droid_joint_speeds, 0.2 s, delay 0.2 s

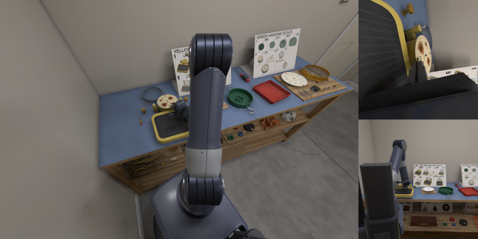R joints 31 42 121 -41 -49 102, 509 -140 70, 89 5 -46, 46 3 89, 3. Torso joints 476. Base. Camera 5 115 675, 53 -31 -79, -51 -86 0

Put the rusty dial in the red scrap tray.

[0.06, 0.11, 0.05, 0.07, -0.40, -0.12, 1.00, 0.000, 0.000, 0.000, 0.00]
